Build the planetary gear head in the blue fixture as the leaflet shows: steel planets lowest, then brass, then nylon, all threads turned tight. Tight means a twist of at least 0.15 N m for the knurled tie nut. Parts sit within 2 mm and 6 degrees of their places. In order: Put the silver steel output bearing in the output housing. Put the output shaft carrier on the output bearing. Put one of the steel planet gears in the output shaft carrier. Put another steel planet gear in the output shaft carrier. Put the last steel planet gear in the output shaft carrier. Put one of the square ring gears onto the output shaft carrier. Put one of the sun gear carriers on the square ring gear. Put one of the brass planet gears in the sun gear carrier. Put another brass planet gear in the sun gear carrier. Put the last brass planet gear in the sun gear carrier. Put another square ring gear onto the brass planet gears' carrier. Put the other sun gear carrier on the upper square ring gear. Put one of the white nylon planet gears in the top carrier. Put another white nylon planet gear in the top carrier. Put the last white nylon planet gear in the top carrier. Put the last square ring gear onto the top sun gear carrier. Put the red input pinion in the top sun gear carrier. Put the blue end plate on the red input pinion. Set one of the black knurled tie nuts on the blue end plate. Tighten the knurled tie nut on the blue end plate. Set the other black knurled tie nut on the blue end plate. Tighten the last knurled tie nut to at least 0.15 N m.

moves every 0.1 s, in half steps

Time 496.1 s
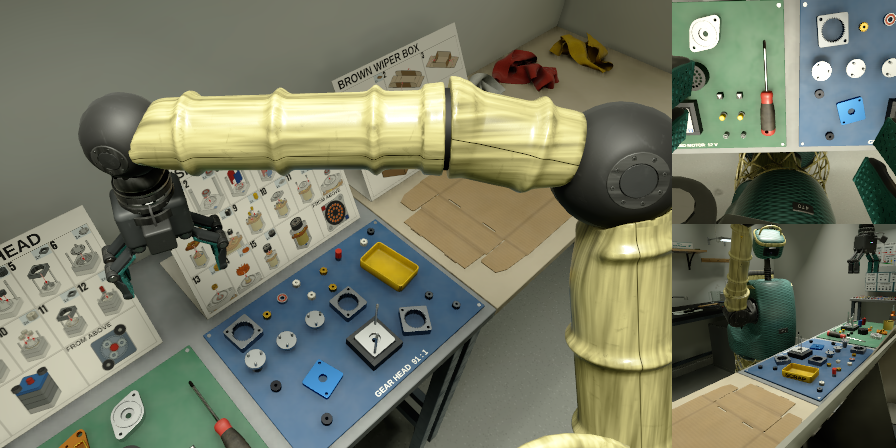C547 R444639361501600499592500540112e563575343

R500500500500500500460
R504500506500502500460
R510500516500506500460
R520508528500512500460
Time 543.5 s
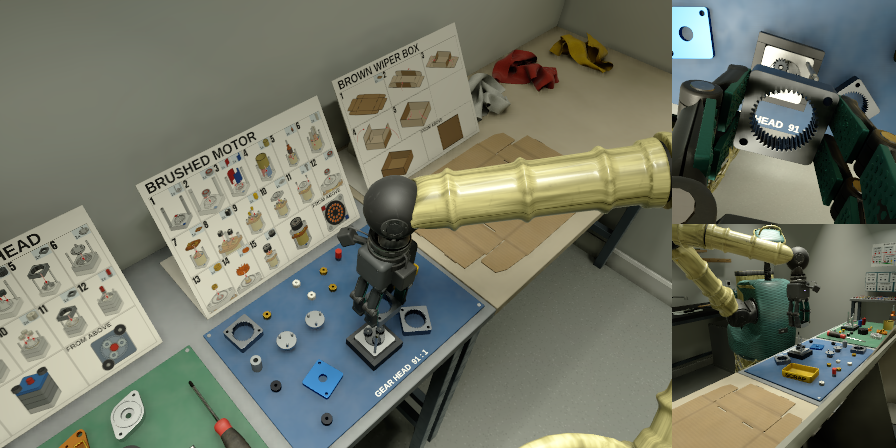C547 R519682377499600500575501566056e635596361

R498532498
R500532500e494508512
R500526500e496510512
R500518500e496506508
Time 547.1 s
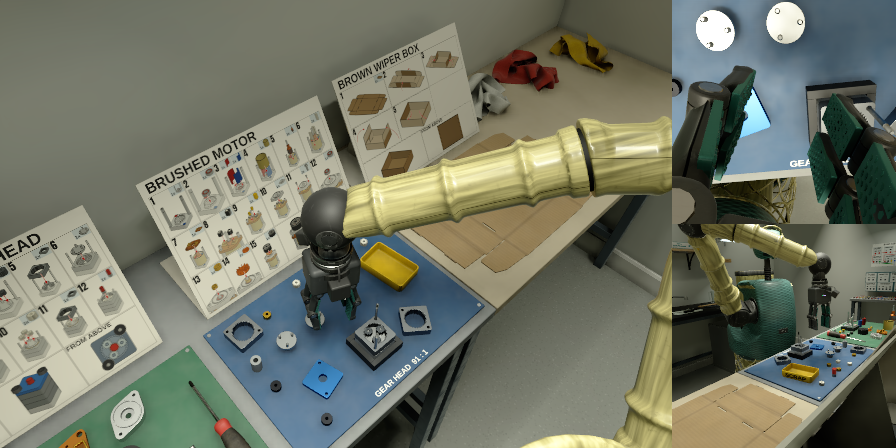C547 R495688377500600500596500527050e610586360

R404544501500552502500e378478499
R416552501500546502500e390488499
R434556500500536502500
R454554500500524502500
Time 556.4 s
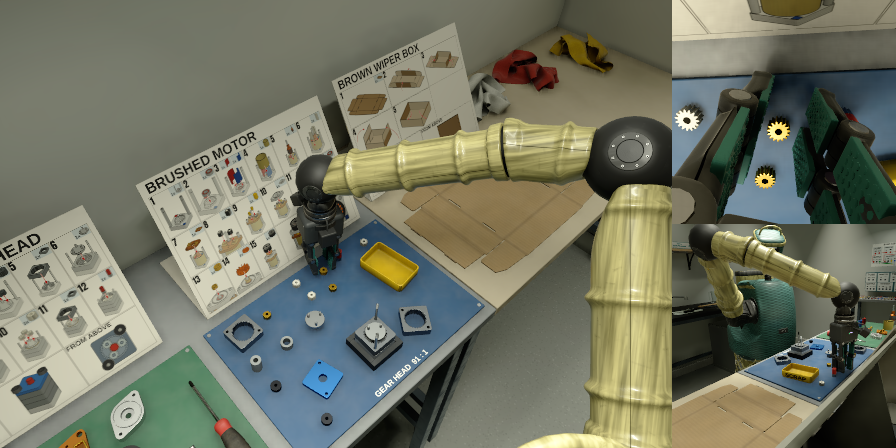C547 R493712424500600500593500537027e597607383

R500510500
R500508500
hold
hold
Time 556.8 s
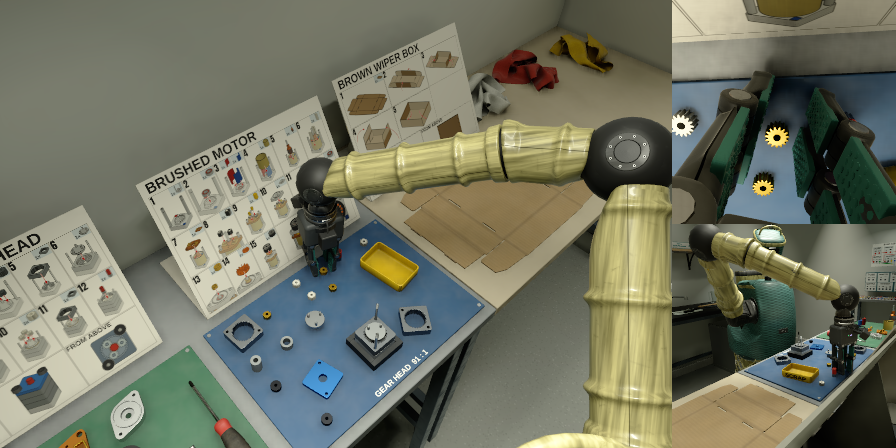C547 R493714424500600500593500537027e596608384

R500500498500498500484
hold
R498500500500500500500
hold
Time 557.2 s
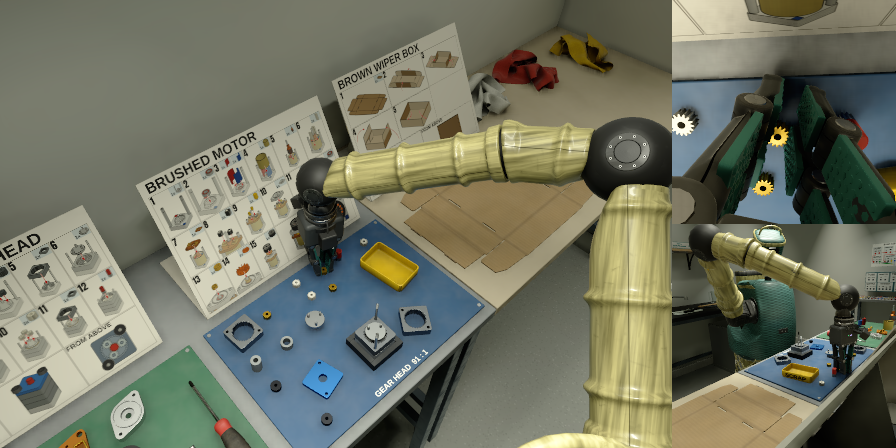C547 R493714424500600500593500538014e596608384

hold
hold
R500486498
R500470498
R500454498
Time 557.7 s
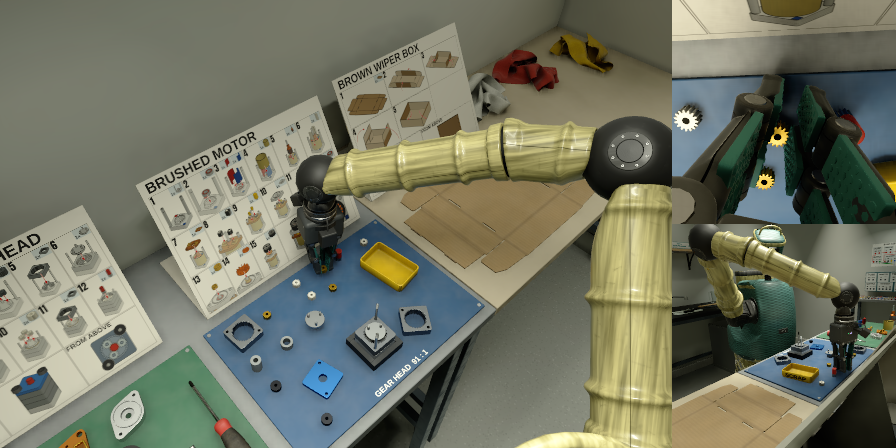C547 R493711424500600500593500538014e597607383

R502448496e514486486
R512444482e526480482
R526444462e540472472
R540440440500502500500e556464460
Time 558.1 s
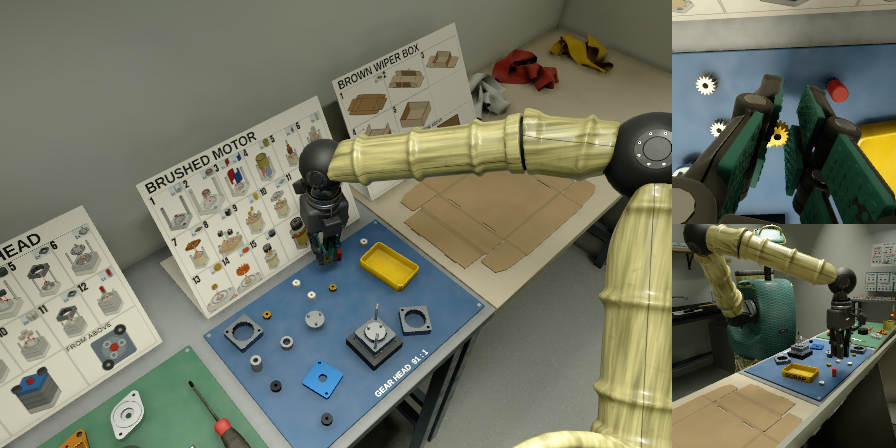C547 R495700420500600500593500538014e602602379

R549444422e566466454
R553452418e570468451
R553460418e568474454
R553472418498502498500e564480456
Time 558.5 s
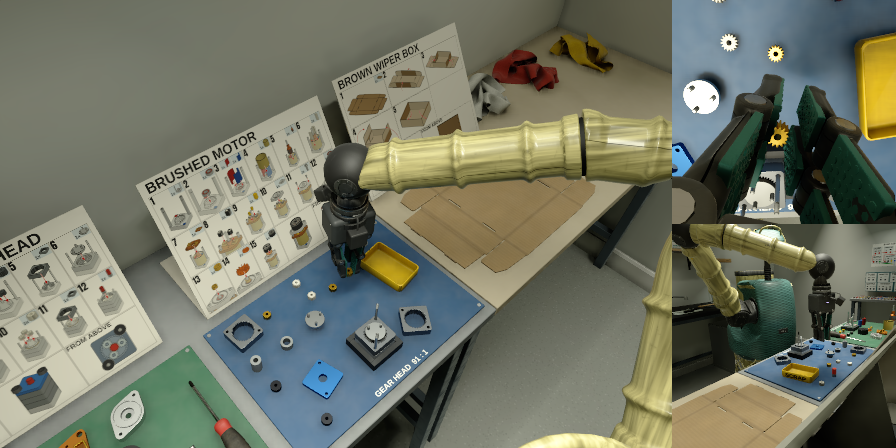C547 R506689403499600501593500537014e617595368

R551484420e562486460
R547494426e556490464
R544500436498502500500e548494470
R534504450e538498478
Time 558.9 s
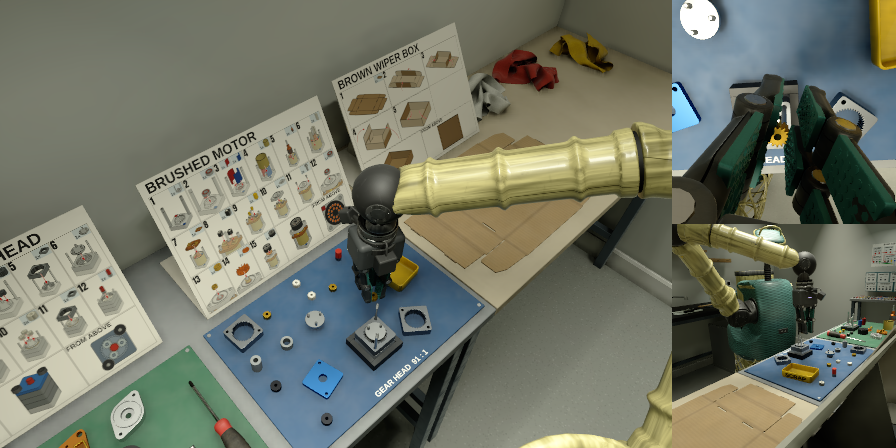C547 R517687388499600501593500536014e629593360

R524504464e526500486
R510502480
hold
hold
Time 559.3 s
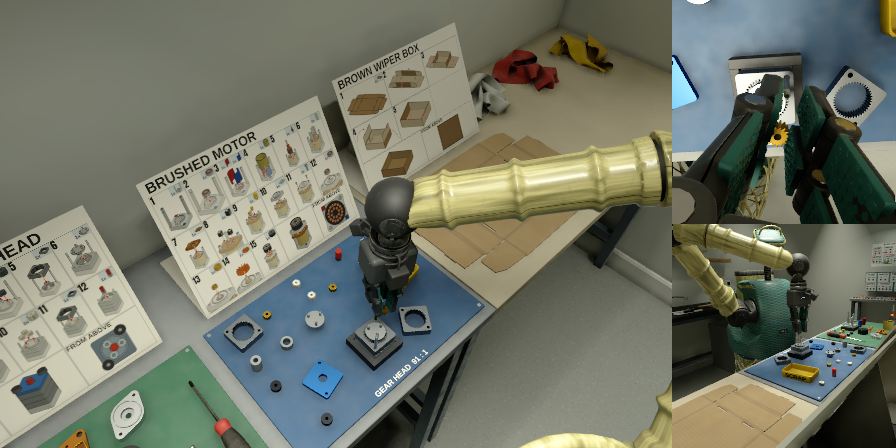C547 R520687383500600500593500536014e633593358

R500500500
R500500500
R500504502
R498512504
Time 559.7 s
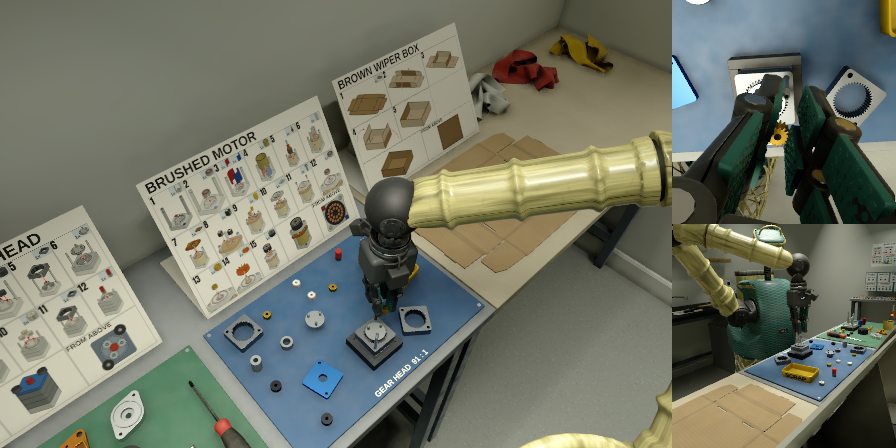C547 R520688383500600500593500535014e633593358

R498528502
R498538500
R500538500e492508514
R500530500e496510512
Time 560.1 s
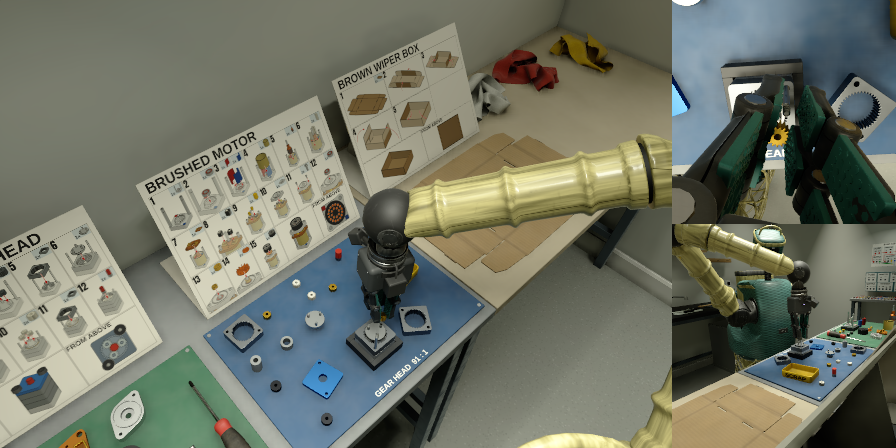C547 R520695383500600500594500535014e631594361

R500522498e496506508
R500518498e496504506
R498512500e496502506
R500508500
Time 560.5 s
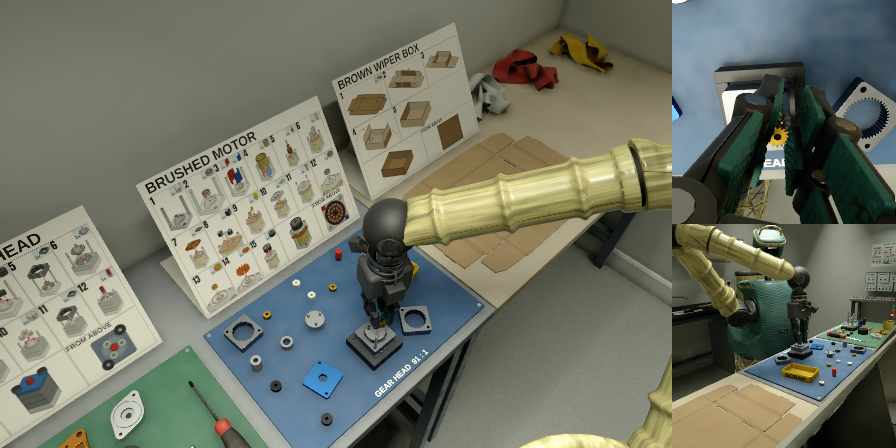C547 R520699383500600500593500536014e630595362

R500504500
R500504498
hold
hold
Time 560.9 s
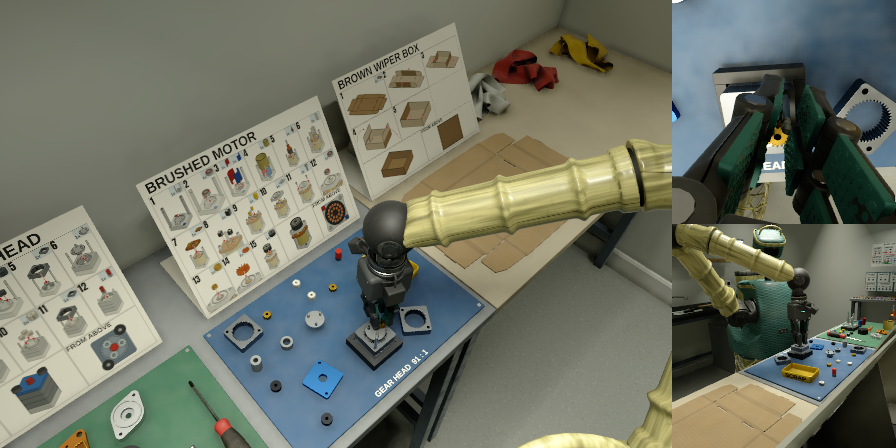C547 R520700383500600500593500536014e630595362

hold
R500500498500500500510
R500500498500500500506
hold
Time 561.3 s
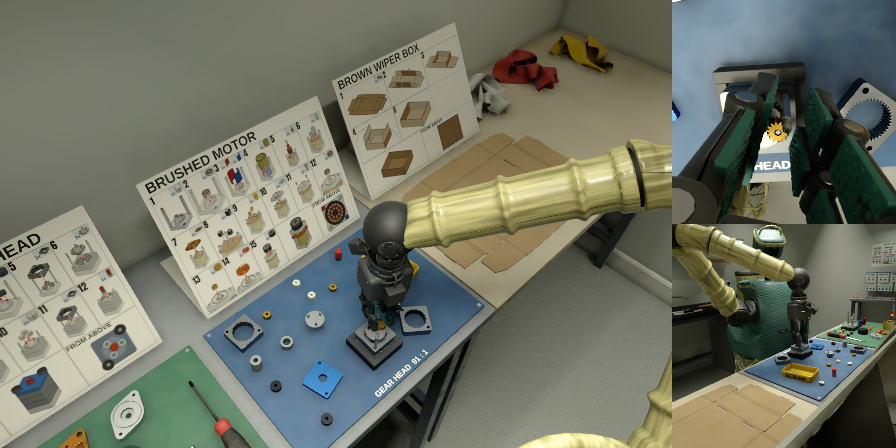C547 R520700383500600500593500536020e630595362

hold
R498490500
R500472500
R500456500
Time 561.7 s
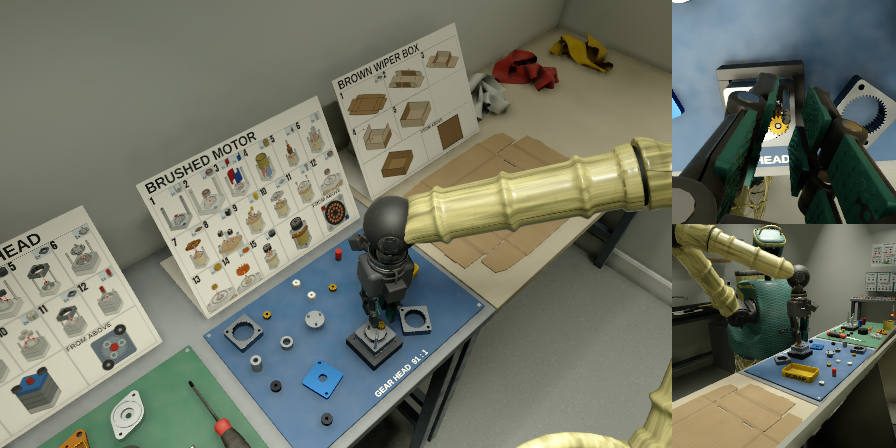C547 R520696383500600500593500535020e630594361

R500448498e512492484
R492454508500500500507e502496492
R480470526e484496504
R464488546500502498500e462500520
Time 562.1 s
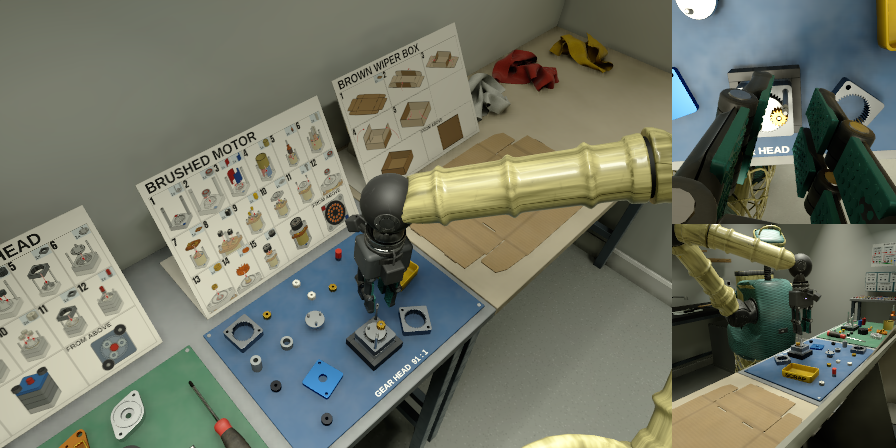C547 R517688387500600500594500535027e630593360

R452506562500504498500e444504532
R447526574e434510542
R445548578500502500500e430518549
R449564572502504502500e432526550
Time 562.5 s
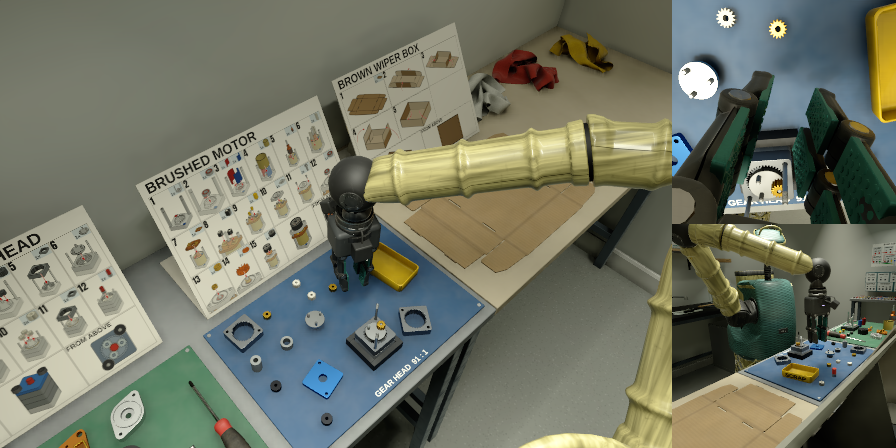C547 R506695402500600499594500533027e617595368

R452570564e436530548
R462560552e446526538
R470546540502502500500e458522528
R482528526e476514518
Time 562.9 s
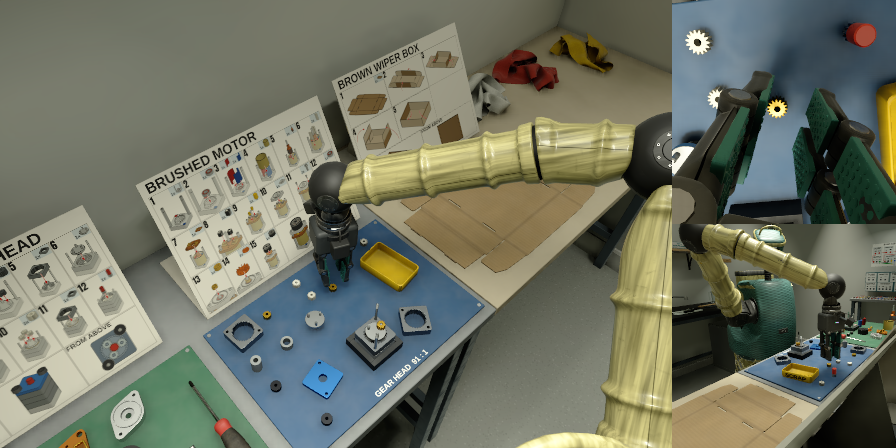C547 R499707412501600500595500531027e605601377

Re492506508
R500502502
R500500498
hold
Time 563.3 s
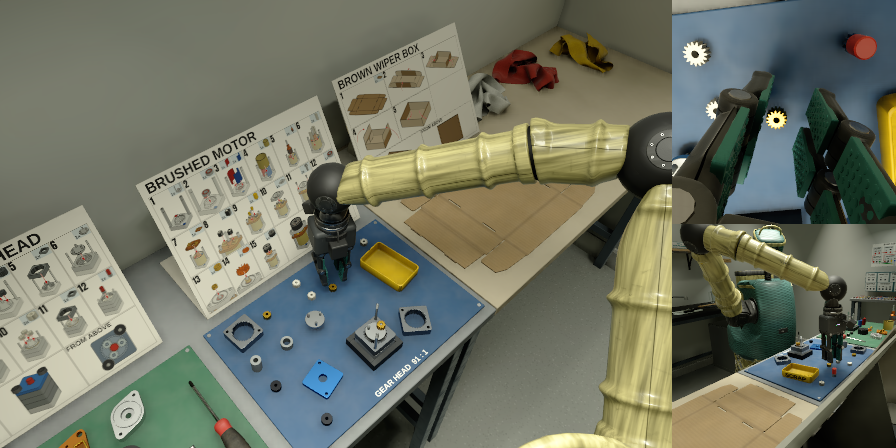C547 R498707413500600501595500531027e603602378

R498506498
R498520498
R498526498
R498524500
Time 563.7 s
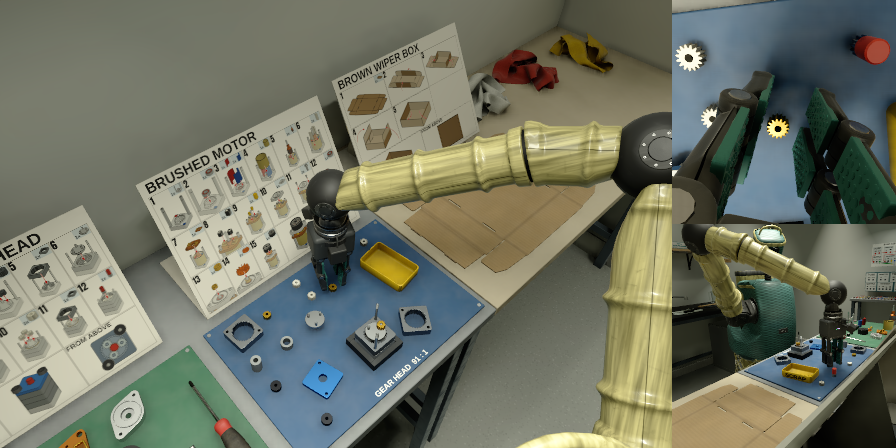C547 R498711413500600500595500531027e602603379

R498516500
R500512498
R500508498
hold
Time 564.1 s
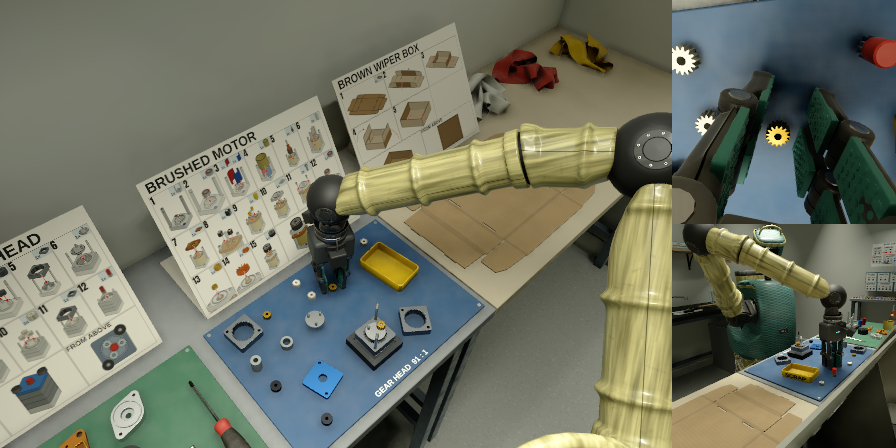C547 R498714413500600501595500531027e601603379

hold
R498500500500500500484
hold
hold
R500498500
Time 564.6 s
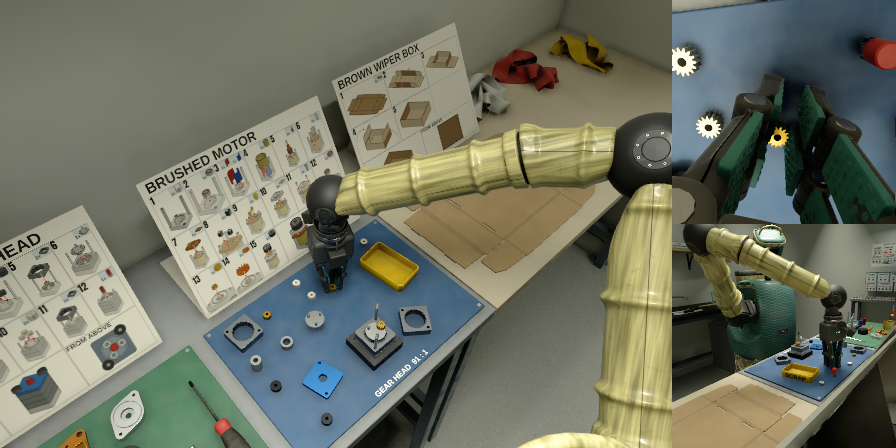C547 R498714413500600500595500531014e601603380

hold
hold
hold
R500472500
R502444496e518486484
